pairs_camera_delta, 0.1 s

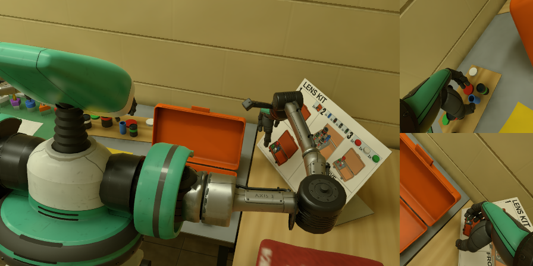R 201 7 1270, -5 80 60, -5 -61 79, 60, tips 15 9 125, 21 84 125, 4 84 125, -12 85 122, -27 87 109. L -274 -65 1475, -6 80 60, -62 44 -65, 44, tips 15 -18 124, 24 -77 125, 7 -77 125, -10 -40 66, -22 -39 59. Base. Camera 950, 5 -79 -60

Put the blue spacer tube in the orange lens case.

R: position x=+0 y=+0 z=+0 grip=+1 thumb thumb_x=+0 thumb_y=+0 thumb_z=+0 index index_x=+0 index_y=+0 index_z=+0 middle middle_x=+0 middle_y=+0 middle_z=+0 ring ring_x=+0 ring_y=+0 ring_z=+0 little little_x=-1 little_y=+0 little_z=-1 | L: position x=-10 y=+8 z=+11 rotation rx=+0.2 ry=+0.0 rz=+0.0 grip=+1 thumb thumb_x=+0 thumb_y=+0 thumb_z=+0 index index_x=+0 index_y=+0 index_z=+0 middle middle_x=+0 middle_y=+0 middle_z=+0 ring ring_x=+0 ring_y=+0 ring_z=+0 little little_x=+0 little_y=+0 little_z=+0 | base forward=+0 left=+0 turn_left=+0.0
